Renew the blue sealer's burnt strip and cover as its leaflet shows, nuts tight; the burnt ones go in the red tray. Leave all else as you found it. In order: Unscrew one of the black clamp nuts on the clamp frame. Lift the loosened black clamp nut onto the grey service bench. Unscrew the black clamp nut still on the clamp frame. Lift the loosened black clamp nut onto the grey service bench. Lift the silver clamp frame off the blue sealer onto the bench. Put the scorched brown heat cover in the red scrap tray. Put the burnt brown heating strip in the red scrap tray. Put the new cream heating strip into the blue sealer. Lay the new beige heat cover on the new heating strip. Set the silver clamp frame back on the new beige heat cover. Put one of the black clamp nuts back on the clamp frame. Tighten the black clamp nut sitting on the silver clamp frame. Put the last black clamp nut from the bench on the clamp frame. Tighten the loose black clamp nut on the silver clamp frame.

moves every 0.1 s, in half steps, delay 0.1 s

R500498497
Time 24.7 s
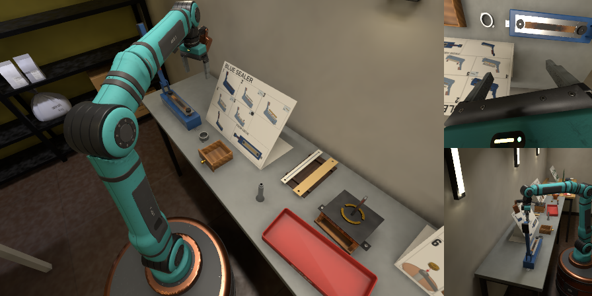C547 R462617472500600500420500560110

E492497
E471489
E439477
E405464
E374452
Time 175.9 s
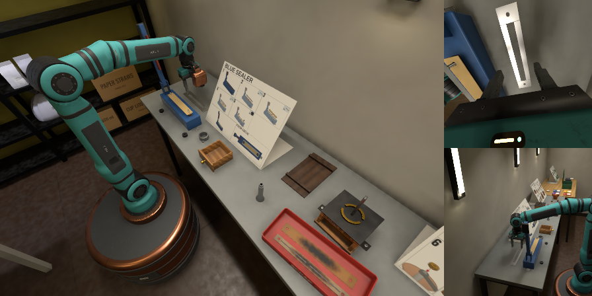C547 R446658510500600500582500557064

R498604499
R498594499
R498568499
R498538499
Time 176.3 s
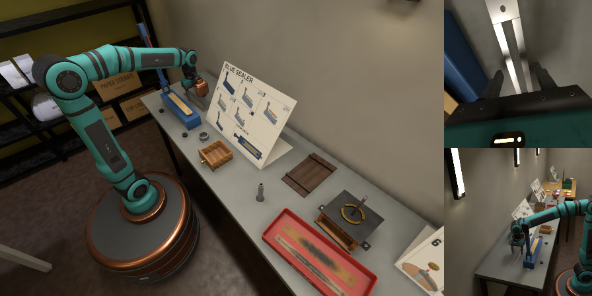C547 R446674510500600500582500557064

hold
R500504497
hold
hold
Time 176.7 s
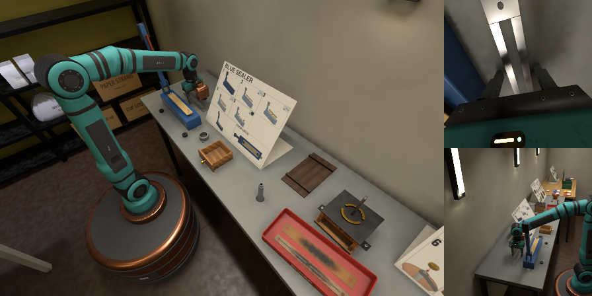C547 R446677510500600500582500557064

R498498499
R498498499500500500460
R498498499500500500460
R498498499500500500460
R498498499500500500490
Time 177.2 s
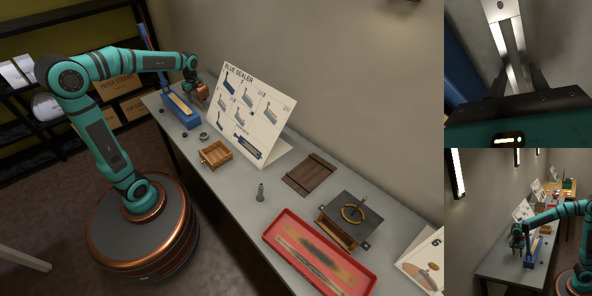C547 R446677510500600500582500557048

R498486499500500500490
R498464499500500500490
R499428494
R499388487
R502366462
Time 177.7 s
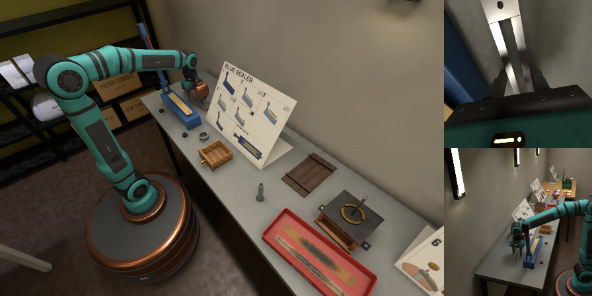C547 R446674510500600500582500557047

R505362426
R500384385
R488420350
R454452353
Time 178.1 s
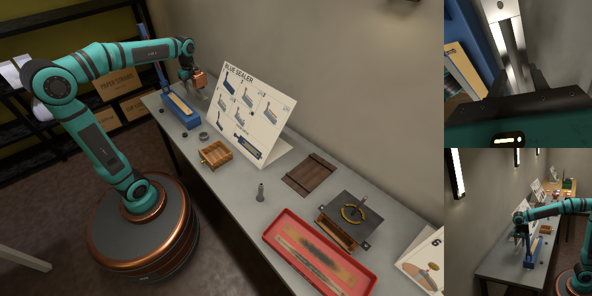C547 R446654501500600500582500557047

R412472385
R396490430
R410512464
R443522484
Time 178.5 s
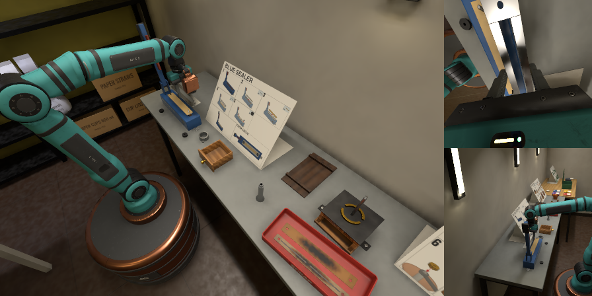C547 R437648482501600500582499557047

R473520493
R488510496
hold
hold
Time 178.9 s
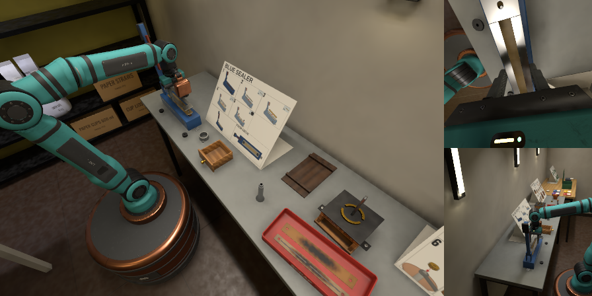C547 R430651480500600500582500557047

hold
R498512499
R498524499
R498536499
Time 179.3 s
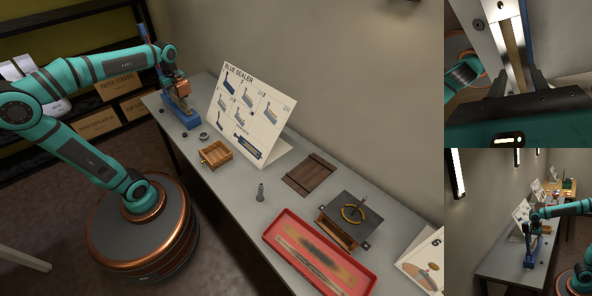C547 R430651480500600500582500557047

R498536499
R498526499
hold
hold
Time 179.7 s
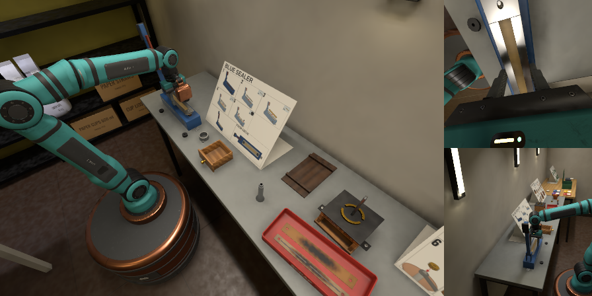C547 R430657480500600500582500557047

hold
hold
R500500497500500500510
R500498497500500500509
hold
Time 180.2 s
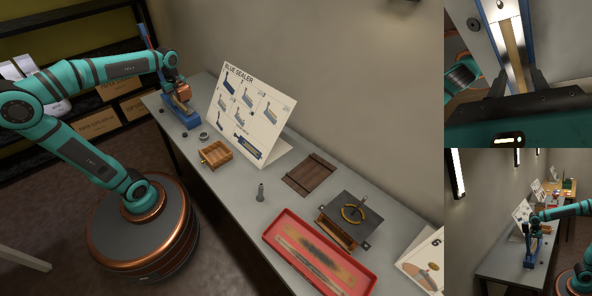C547 R430658480500600500582500557047

R498498499
R500496500
R498480499
R501460496
R505440469500504500500
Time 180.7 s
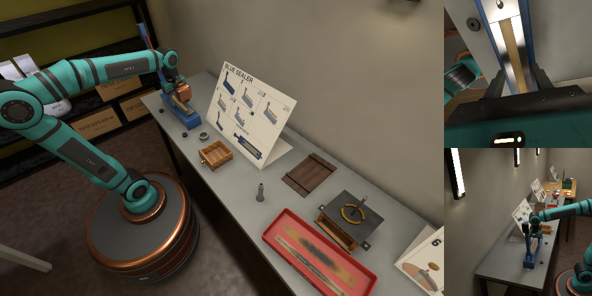C547 R430657480500600500582500557056

R511430439500508500500
R519444396500514500500
R525464363500520500500
R530488340500522500500
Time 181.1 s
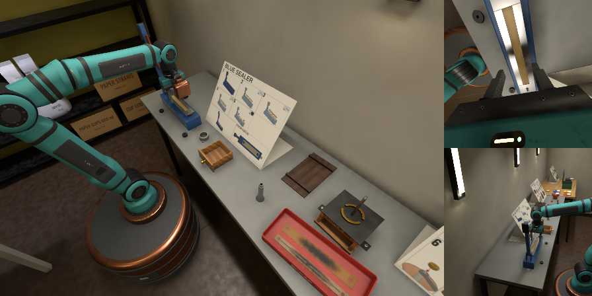C547 R431648473500600500584500555056

R531508336500524500500
R527532347498522499500
R525554368498518499500
R516566405496512498500
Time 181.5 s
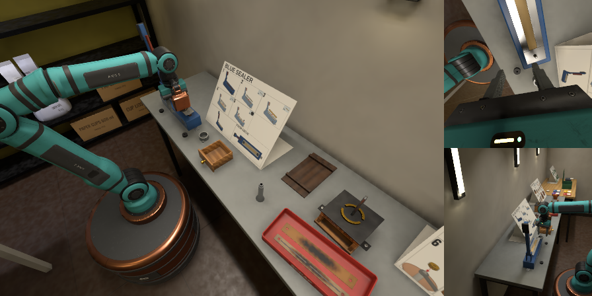C547 R436648450499600501590500544056

R510566441498508499500
R504546471
hold
hold
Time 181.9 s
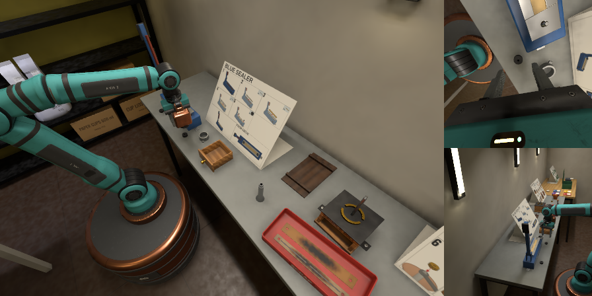C547 R438658438500600501592500539056

R499502497
hold
hold
E500502
E500519
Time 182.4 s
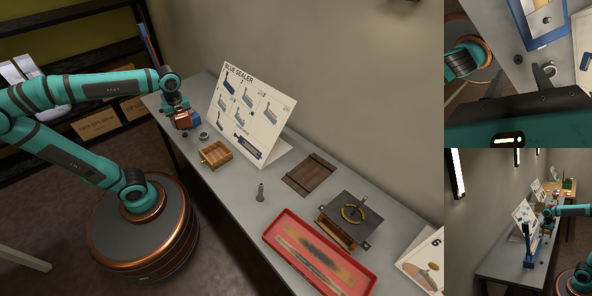C547 R438659437500600500592500539056

E500547
E500577
E500592
E500584
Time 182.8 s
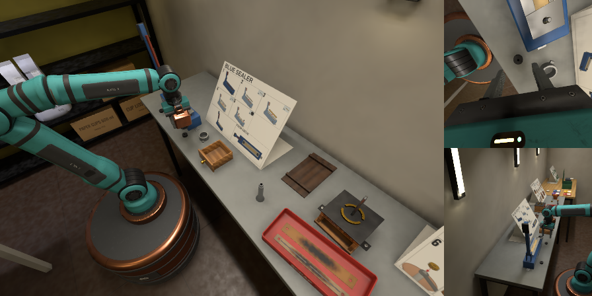C547 R438659438500600500592500539056

E500556
hold
hold
hold
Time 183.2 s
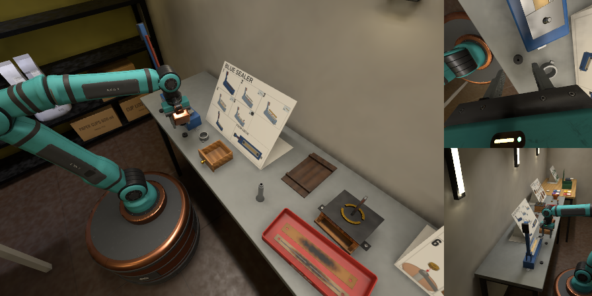C547 R438659438500600500592500539056

hold
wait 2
R501518498500500500488
R501540498
R501568498
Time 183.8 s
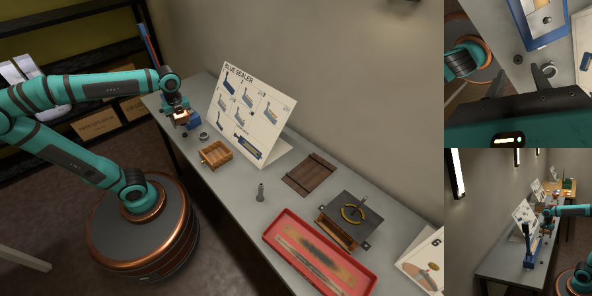C547 R438660437500600500592500539045

R498584499
R498584499
R498570499
R499544497
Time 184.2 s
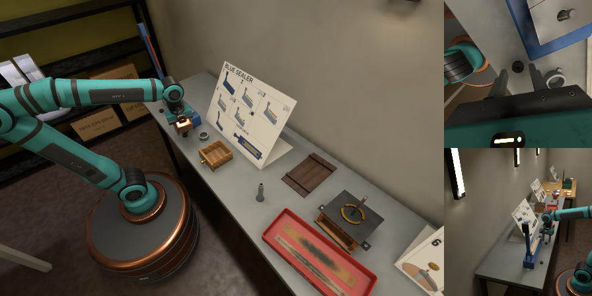C547 R438672438500600500592500539044

hold
hold
hold
hold
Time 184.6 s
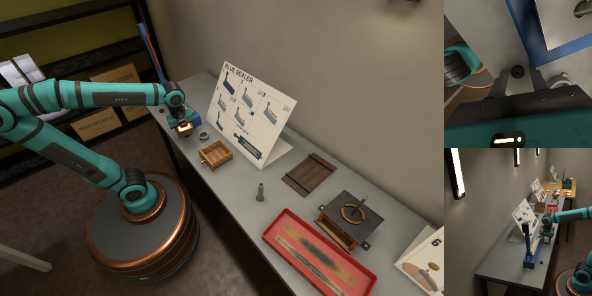C547 R438676437500600500592500539044

R498498499500500500460
R498498499500500500460
R498498499500500500464
hold
R498496499
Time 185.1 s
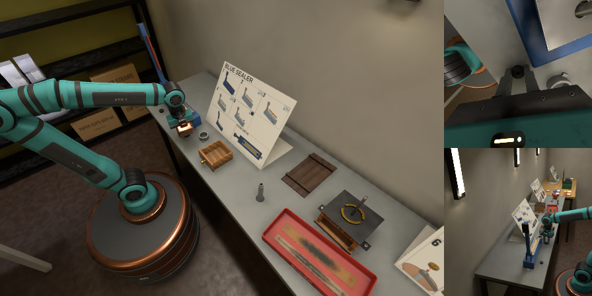C547 R438676437500600500592500539024

R498476499
R500450500500498500500
R500412500500486500500
R500382504500468500500
R502378510500434500500
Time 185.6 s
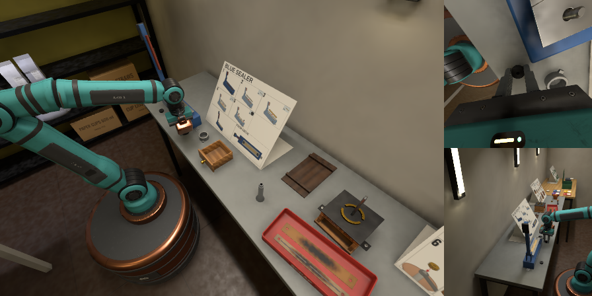C547 R438671438500600500592500540024

R504392515500404500500
R505422519500378500500
R504450521500366500500
R506472522500360500500
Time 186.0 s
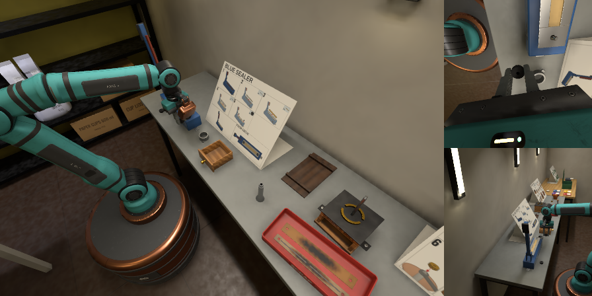C547 R439654440500600500567500574024

R504484521500358500500
R506490521502358499500
R506492521502358500500
R506494522502358500500
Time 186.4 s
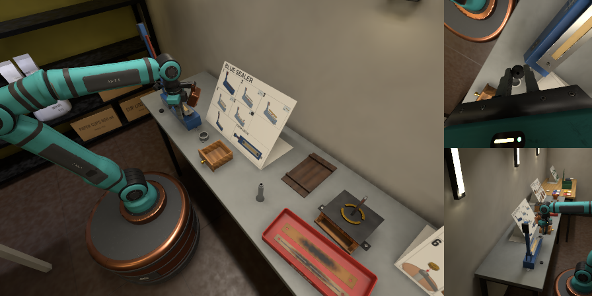C547 R440651443500600499499501600024

R505494524500356500500
R504494523500356500500
R505494522500356500500
R504494521500358500500
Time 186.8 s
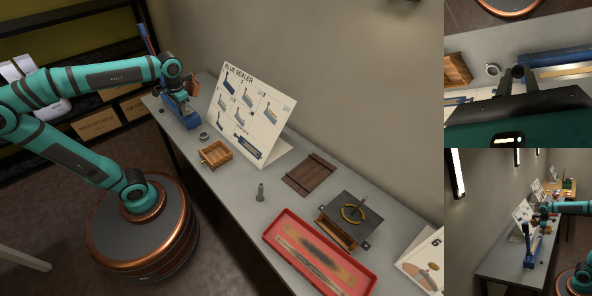C547 R441650447500600500430500572024

R505494521500358500500
R505494522500358500500
R505494521500358502500
R505494522500358502500
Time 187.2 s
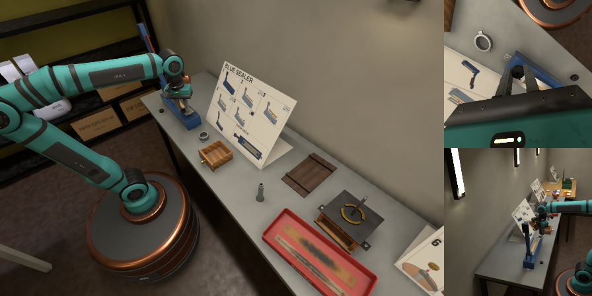C547 R442649450501600500400501504024

R505494521500356502500
R505494521500356500500
R506494522500356500500
R504494522500358500500
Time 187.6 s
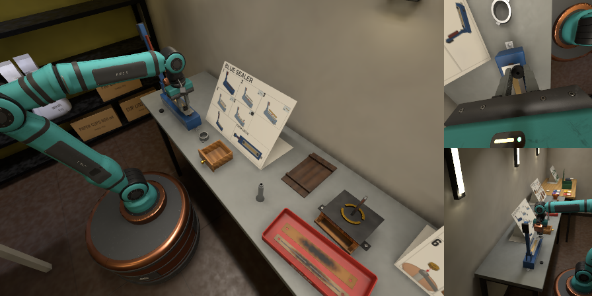C547 R443649454500600500425500434024

R504494522500360500500
R504494521500364500500
R504496520500374500500
R504510516500404500500
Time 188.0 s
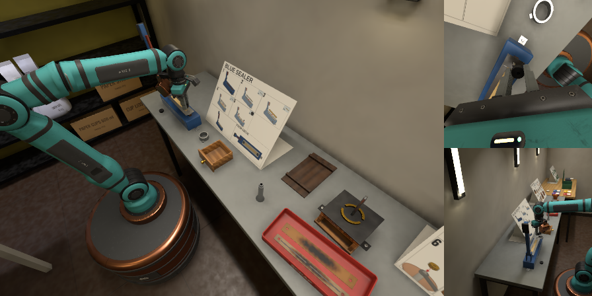C547 R444648457500600500490500400024

R501522510500438500500
R501524504500468500500
hold
hold
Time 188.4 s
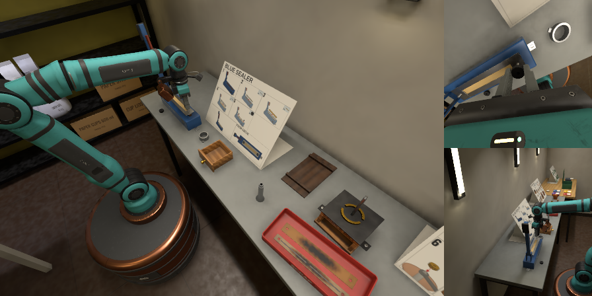C547 R444651459500600500532500405024

hold
hold
R499506497
R499514497
R499522497
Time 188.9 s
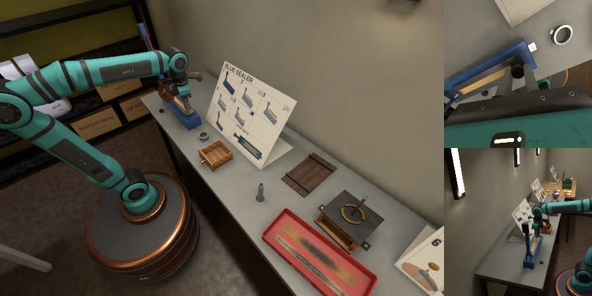C547 R444652460500600500535500406024

R498522499500502500500
R498516499500514500500
R498508499500534500500
R498502499500570500500
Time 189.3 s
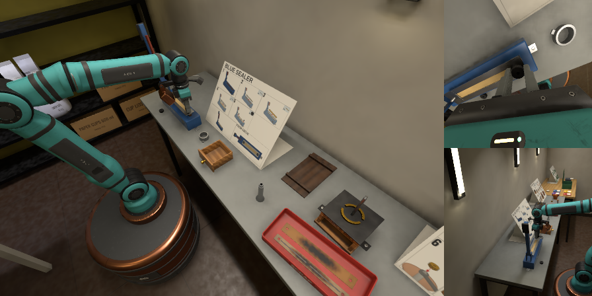C547 R444655459500600500533500406024

R498498499500606500500
R498498500500632500500
R498498500500646500500
R498498498500650500500
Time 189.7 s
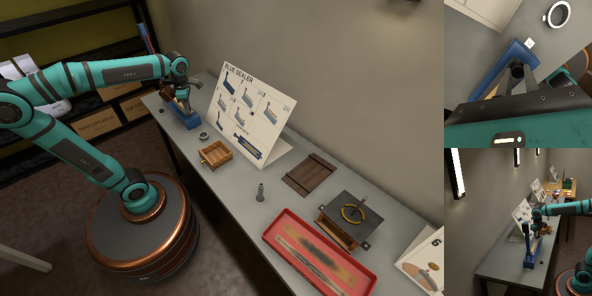C547 R444656460500600500488500401024

R497498499500650500500
R499498498500650500500
R499498498500652500500
R498498499500652500500
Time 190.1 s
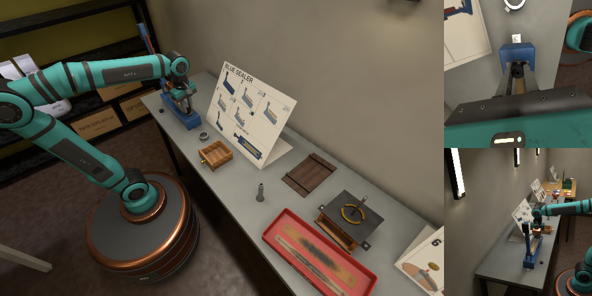C547 R444656460500600500421500439024

R498498499500652500500
R498498499500652500500
R498498498500652500500
R500498498500652500500
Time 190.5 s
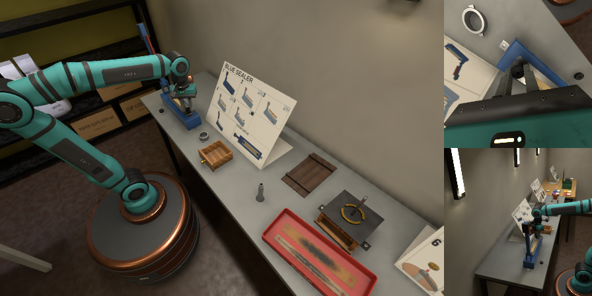C547 R444656460500600500401500515024

R499498498500652500500
R499500498500652500500
R499498499500650500500
R498498499500650500500
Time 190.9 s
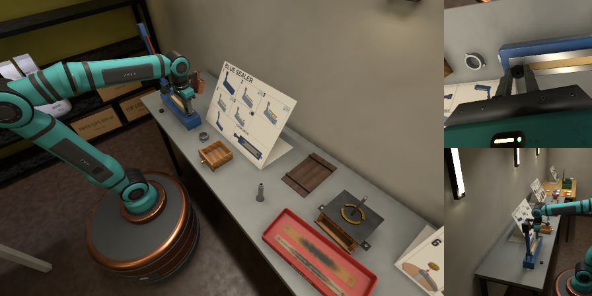C547 R444656460500600500442500582024

R499498497500650500500
R498498498500652500500
R498498498500652500500
R498498498500652500500
